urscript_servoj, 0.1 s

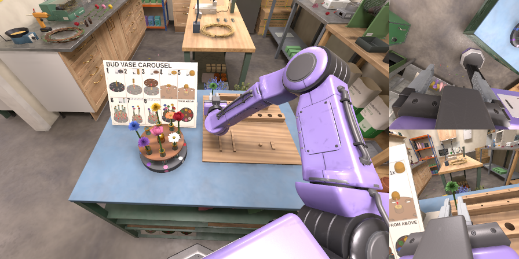R joints 120 27 16 102 -10 80 -54, 665 -352 136, 90 -40 -17, -41 -91 0, 18. L joints 161 -17 -59 90 63 -115 -18, 375 452 443, 0 0 -100, 0 -100 0, 94. Torso joints 823. Base. Head -23 50. Camera 122 -30 635, 60 -25 -76, -38 -92 0
servoj([2.0974, 0.4702, 0.2867, 1.7815, -0.1682, 1.3993, -0.9475]) # right
rq_move(206) # right
servoj([2.8156, -0.2957, -1.0303, 1.5784, 1.0948, -2.0032, -0.3058]) # left
rq_move(0) # left
set_torso([0.823])
set_base([0.000, 0.000, 0.0000])
set_head([-0.3929, 0.8665])

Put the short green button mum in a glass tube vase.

servoj([2.0649, 0.4669, 0.3048, 1.7194, -0.1374, 1.3579, -0.9498]) # right
servoj([2.8164, -0.2959, -1.0309, 1.5795, 1.0942, -2.0031, -0.3068]) # left
set_base([0.000, 0.000, -0.0001])
